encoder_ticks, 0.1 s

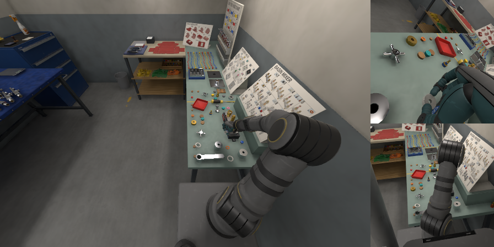R joints 43 20 21 121 52 23 -87, 462 -91 899, -4 3 -100, 96 29 -3, 9, tips 15 23 91, 15 53 92, 5 38 54. Torso joints 548. Base. Head 0 50. Camera 16 158 1516, 64 0 -77, 0 -100 0
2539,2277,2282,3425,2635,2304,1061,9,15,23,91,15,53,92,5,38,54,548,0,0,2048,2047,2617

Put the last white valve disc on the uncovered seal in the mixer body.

2466,2287,2197,3372,2572,2276,1251,0,14,26,89,16,48,90,5,38,54,548,0,0,2048,2047,2617
